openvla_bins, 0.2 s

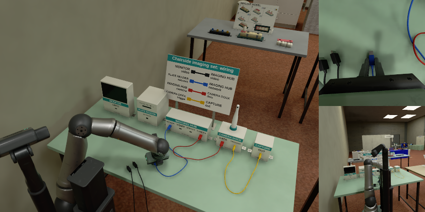R -24 295 1382, -14 49 86, 94 -21 27, 15. Base. Camera 1071, 0 -81 -59

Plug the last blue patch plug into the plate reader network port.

128 128 128 128 128 128 31 128 128 128
